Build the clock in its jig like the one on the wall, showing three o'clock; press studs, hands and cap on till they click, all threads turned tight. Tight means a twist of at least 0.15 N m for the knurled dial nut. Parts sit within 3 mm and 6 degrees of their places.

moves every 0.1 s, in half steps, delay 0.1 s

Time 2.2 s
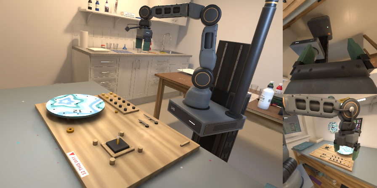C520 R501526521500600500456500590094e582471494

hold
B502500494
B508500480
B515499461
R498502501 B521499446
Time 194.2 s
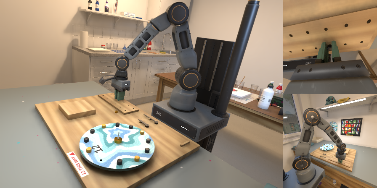C520 R480590471500600500433500574014e537476475

R501442480
R504440447
R504456416
R502474397
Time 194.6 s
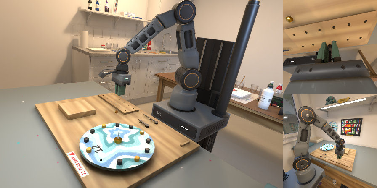C520 R480580463500600501433499574014e543474474

R504488389
R503496387
R503500387
R505502388
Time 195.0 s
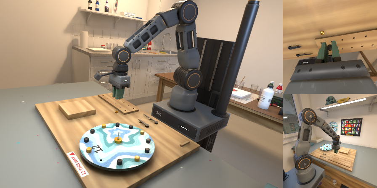C520 R481577439500600501433499574014e543474468

R504502389
R502500389
R502500389
R503502387
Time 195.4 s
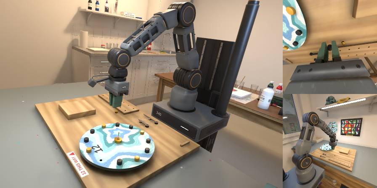C520 R481577416500600501433499574014e539478458

R505502388
R505500388
R503500387
R502502389
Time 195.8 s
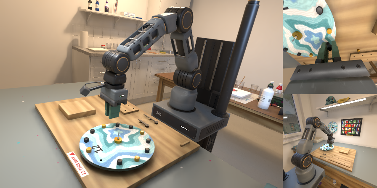C520 R482577391500600501433499574014e535484446

R502502389
R504500389
R504502389
R503506393
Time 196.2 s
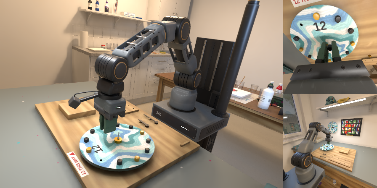C520 R483577368500600501433500574014e531494432

R501510401
R501516426
R502522455
R499520479
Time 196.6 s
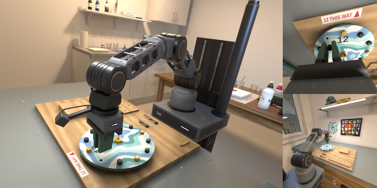C520 R483580349500600501433500574014e529510420

R500516494
R498508499
hold
hold
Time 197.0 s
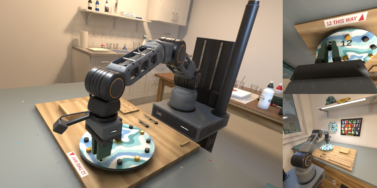C520 R483582347500600500433500574014e528514418

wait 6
R500510500
R500520500
R500522500
R500514500
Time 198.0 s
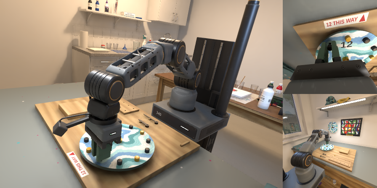C520 R483584348500600500433500574014e528515417

R501508504
R502506507
R503508505
R501514504
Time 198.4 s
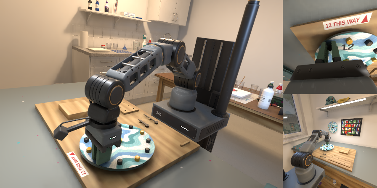C520 R483587348500600500433500574014e528514417

R501518504
R501520504
hold
R501518504
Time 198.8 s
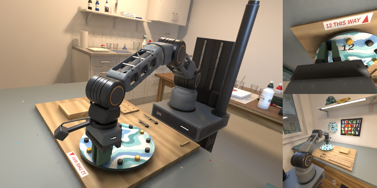C520 R484587348500600499433501574014e528514417

R499512502
R500504500
R498496499
R498492499
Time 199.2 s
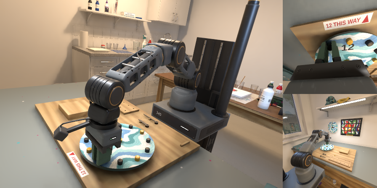C520 R483587348500600500433500574014e528515417

R498490499
hold
R500496500
hold
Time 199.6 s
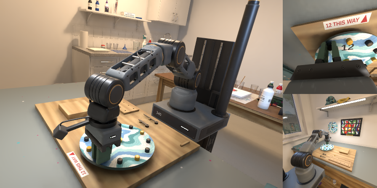C520 R483586348500600500433500574014e528515417

hold
R500502500
R500504500500500500512
R500504500
hold
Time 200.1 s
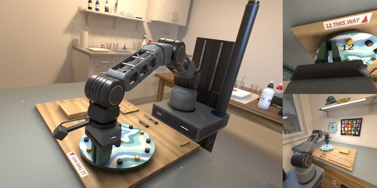C520 R483587348500600500433500574014e528515417

hold
hold
hold
hold
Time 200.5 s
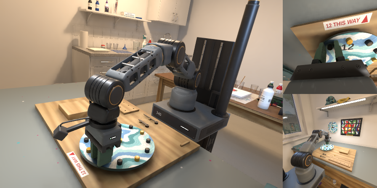C520 R483587348500600500433500574026e528515417

hold
R503472505500504500500
R507446512500510500500
R515444531499520502503
R523460545500530500500
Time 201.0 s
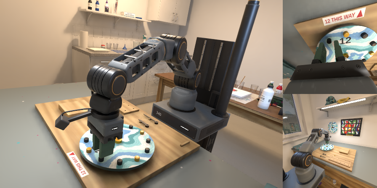C520 R484579349500600500437500578026e529511419

R527474553500536500500
R529484553500538500500
R529492553502538501500
R529496553502538499500
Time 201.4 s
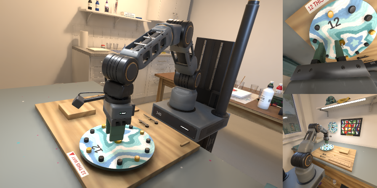C520 R490574361499600500460500592029e534497427

R527498553501536498500
R527500553500536500500
R529500555500538500500
R529500553500538500500
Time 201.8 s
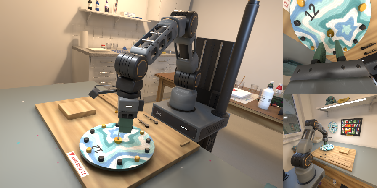C520 R497574372500600500487500599029e539488436

R527500553500536500500
R527500553500536500500
R527500553501536498500
R527500553501536498500
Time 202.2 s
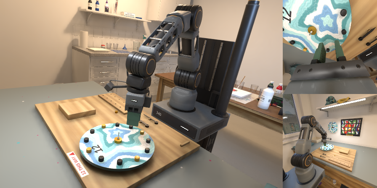C520 R503574384499600500515500599029e544481444

R527502553502536501500
R530502551502536501500
R530502551500538500500
R527504553500538500500
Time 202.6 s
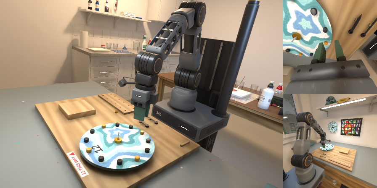C520 R509574395500600500542500591029e549477452

R527510553500536500500
R527516553500536500500
R526528550500534500500
R524538543501530498500
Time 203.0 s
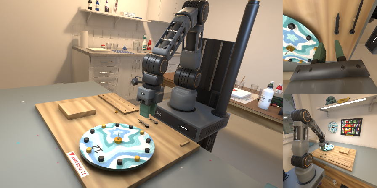C520 R515577406499600500565500576029e554473460

R515542529502522499500
R509538515502512501500
R503528505
R501518502
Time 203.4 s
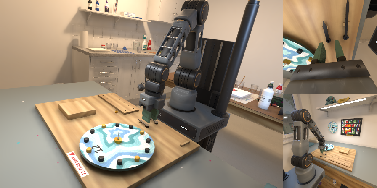C520 R519585412500600501575500566029e553473460

R500508500
hold
hold
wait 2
R492510498498500499500
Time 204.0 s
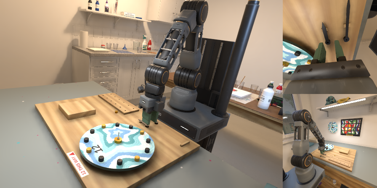C520 R519587412500600501575500566029e552474458

R489520495
R491526496
R496524499
R500514500
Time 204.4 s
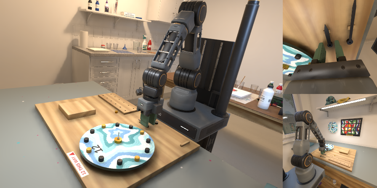C520 R517590411500600500575500566029e550475456

hold
hold
R500500500500500500471
hold
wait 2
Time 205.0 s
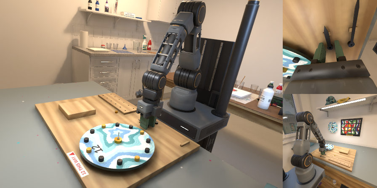C520 R517592411500600500575500566029e549476454

hold
hold
hold
hold
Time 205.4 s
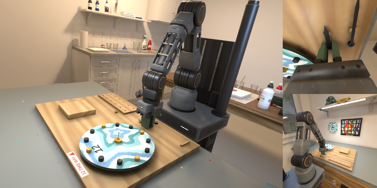C520 R517592411500600500575500566015e549476454

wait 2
R498472499
R497442497
R491420487
R482416473
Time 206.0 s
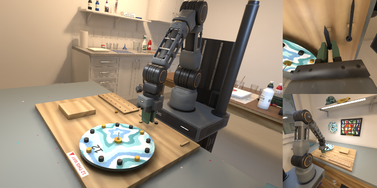C520 R516584411500600500575500566015e552474458

R470428451
R460444433500502500500
R453470421
R450486416
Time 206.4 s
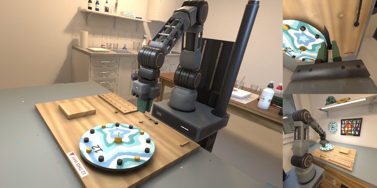C520 R509570399500600500575500566015e553474459

R446496413498502499500
R446502413
R451508421500502500500
R457512429499502502500
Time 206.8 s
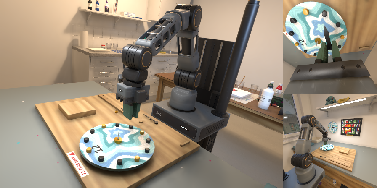C520 R498569381501600500576500565015e543481445

R468516450
R480518472
R491516487
R497514495
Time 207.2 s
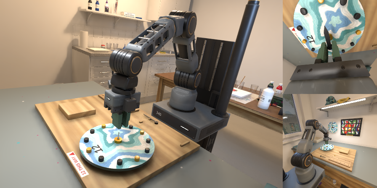C520 R492573371500600500577500564015e537488436

R500508500
hold
hold
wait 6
R500508500500498500500
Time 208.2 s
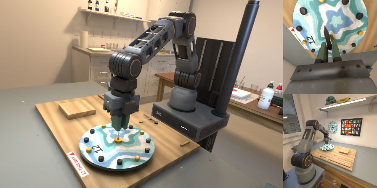C520 R492574371500600500577500564015e537489435

R502514499
R502516499500498500500
R500514500
R500512500
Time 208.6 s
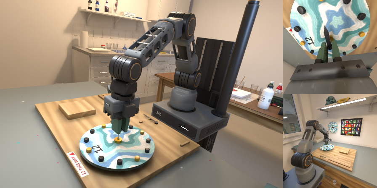C520 R492577371500600500576501565015e536490435

R500510500
R500510500
R500512500
R500514500
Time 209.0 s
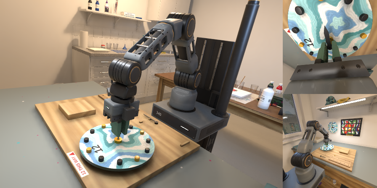C520 R492579371500600499576501565015e536491434

R500512500
R500510500
R500510500
R500510500
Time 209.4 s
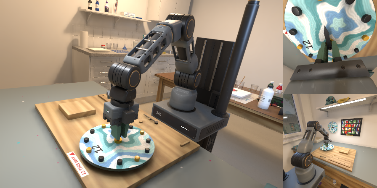C520 R492582371500600500576500565015e535491433

R500508500
hold
hold
R500510500
R500520500
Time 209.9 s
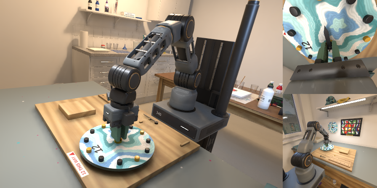C520 R492583371500600500576500565015e535492433

R500524500
R500528500
hold
R500518500
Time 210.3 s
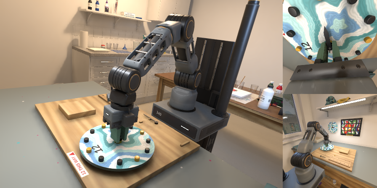C520 R492585371499600499576501565016e535492432

R500506500
R500494500
R500488500
R500482500
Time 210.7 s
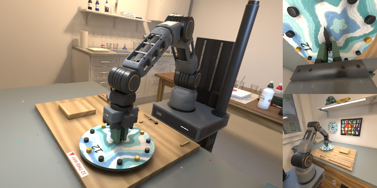C520 R492585371500600500576500565015e535492432

hold
hold
hold
hold
hold
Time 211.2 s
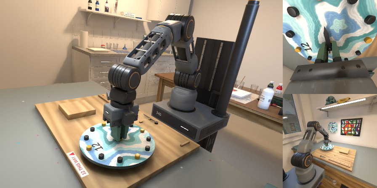C520 R492583371500600500576500565015e535492433

R500502500
R500506500
R500510500
R500508500
R500504500
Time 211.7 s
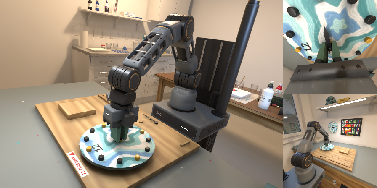C520 R492584371500600500576500565015e535492432

R500498500
hold
hold
R500500500500500500513
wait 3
